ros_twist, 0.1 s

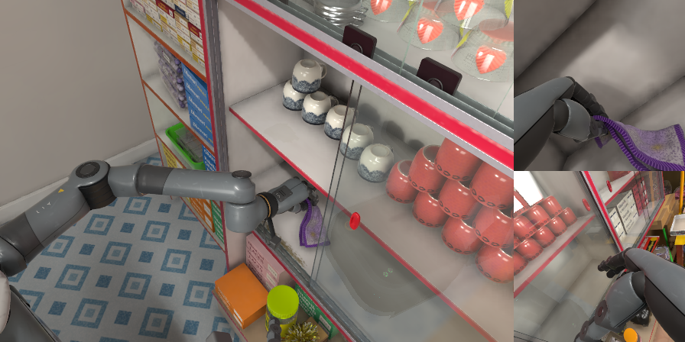R 368 -335 968, 85 21 -48, 15 -98 -15, 96, tips 17 -13 122, 29 106 124, 6 107 125, -18 107 121. L 734 -105 767, 57 -13 -81, -79 20 -58, 1, tips 16 -42 124, 24 -58 126, 6 -59 125, -13 -52 121. Camera 163 -406 1569, 52 44 -73, 64 -77 0

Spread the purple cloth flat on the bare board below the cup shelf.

right_twist: {linear: {x: -0.001, y: 0.000, z: 0.000}, angular: {x: 0.00, y: 0.00, z: 0.00}}
right_gripper: {position: 0.096}
right_thumb: {thumb_x: 0.000, thumb_y: 0.000, thumb_z: 0.000}
right_index: {index_x: 0.000, index_y: 0.000, index_z: 0.000}
right_middle: {middle_x: 0.000, middle_y: 0.000, middle_z: 0.000}
right_ring: {ring_x: 0.000, ring_y: 0.000, ring_z: 0.000}
left_twist: {linear: {x: -0.010, y: 0.113, z: -0.084}, angular: {x: 0.00, y: 0.00, z: 0.00}}
left_gripper: {position: 0.000}
left_thumb: {thumb_x: 0.000, thumb_y: 0.000, thumb_z: 0.000}
left_index: {index_x: 0.000, index_y: 0.000, index_z: 0.000}
left_middle: {middle_x: 0.000, middle_y: 0.000, middle_z: 0.000}
left_ring: {ring_x: 0.000, ring_y: 0.000, ring_z: 0.000}
